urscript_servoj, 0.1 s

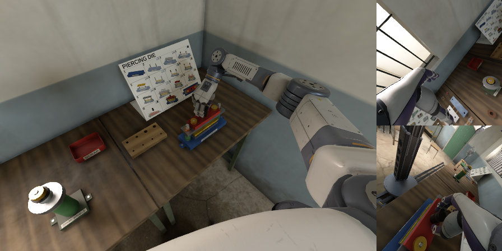R joints 69 40 -72 58 110 -94 -103, 575 -269 997, 0 1 -100, -50 87 1, 32, tips 14 23 125, 23 70 126, 6 70 125, -10 40 66, -21 39 60. L joints 0 86 57 103 92 -110 10, 358 516 1380, 0 0 -100, -100 0 0, 96, tips 15 12 123, 21 -106 124, 4 -106 125, -13 -107 122, -28 -104 102. Torso joints 811. Base. Head -20 51. Camera 122 -26 1518, 60 -22 -77, -35 -94 0
servoj([1.2083, 0.6912, -1.2481, 1.0150, 1.9264, -1.6447, -1.8017]) # right
rq_move(169) # right
set_thumb([0.014, 0.023, 0.125]) # right
set_index([0.023, 0.070, 0.126]) # right
set_middle([0.006, 0.070, 0.125]) # right
set_ring([-0.010, 0.040, 0.066]) # right
set_little([-0.021, 0.039, 0.060]) # right
servoj([-0.0083, 1.5084, 1.0019, 1.7965, 1.5995, -1.9206, 0.1827]) # left
rq_move(0) # left
set_thumb([0.015, 0.012, 0.123]) # left
set_index([0.021, -0.106, 0.124]) # left
set_middle([0.004, -0.106, 0.125]) # left
set_ring([-0.013, -0.107, 0.122]) # left
set_little([-0.028, -0.104, 0.102]) # left
set_torso([0.811])
set_base([0.000, 0.000, 0.0000])
set_head([-0.3542, 0.8832])

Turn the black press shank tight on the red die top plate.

servoj([1.2100, 0.6875, -1.2515, 1.0082, 1.9237, -1.6508, -1.8070]) # right
set_thumb([0.014, 0.022, 0.125]) # right
servoj([-0.0085, 1.5078, 1.0016, 1.7963, 1.5997, -1.9197, 0.1829]) # left
set_base([0.000, 0.000, -0.0002])
